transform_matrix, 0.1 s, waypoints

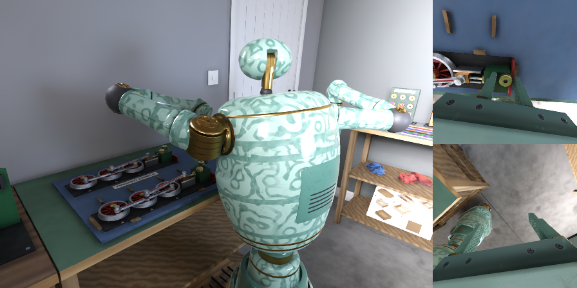R 169 -530 132, 2 -2 -100, -27 -96 1, 98. L 332 97 82, 0 0 -100, 0 -100 0, 35. Base. Camera -495 633 508, 76 -56 -33, -59 -81 1
right matrix: 0.963 -0.267 0.016 0.169 -0.267 -0.964 -0.019 -0.530 0.020 0.014 -1.000 0.132; gripper: 0.098
left matrix: 1.000 -0.003 -0.005 0.332 -0.003 -1.000 -0.002 0.097 -0.005 0.002 -1.000 0.082; gripper: 0.035
base: 0.000 0.000 0.000

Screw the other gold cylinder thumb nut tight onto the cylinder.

right matrix: 0.963 -0.267 0.016 0.169 -0.267 -0.964 -0.019 -0.530 0.021 0.014 -1.000 0.132
left matrix: 0.644 0.765 -0.003 0.332 0.765 -0.644 -0.004 0.097 -0.005 0.000 -1.000 0.082
